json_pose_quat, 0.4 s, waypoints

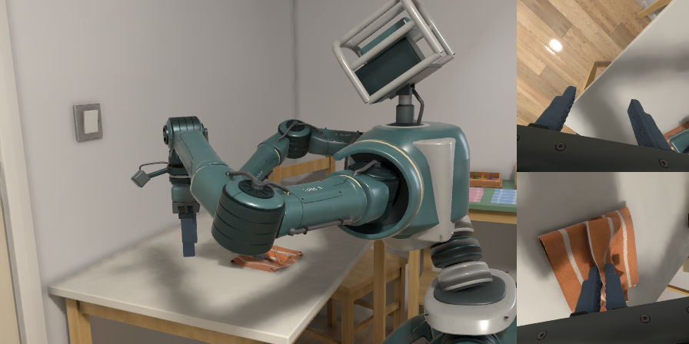R 368 33 810, -8 -64 -76, -10 -76 65, 8. L 359 346 933, 0 1 -100, 50 -86 -1, 70. Base. Camera -169 1098 1237, 44 -88 -19, -90 -44 -4
{"right": {"position": [0.368, 0.033, 0.810], "rotation": [0.344, 0.937, -0.060, -0.019], "gripper": 0.008}, "left": {"position": [0.359, 0.346, 0.933], "rotation": [0.005, -0.966, -0.260, 0.000], "gripper": 0.070}, "base": [0.000, 0.000, 0.000]}

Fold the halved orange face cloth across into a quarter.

{"right": {"rotation": [0.342, 0.937, -0.060, -0.019]}, "left": {"position": [0.359, 0.346, 0.932]}, "base": [0.000, 0.001, 0.000]}
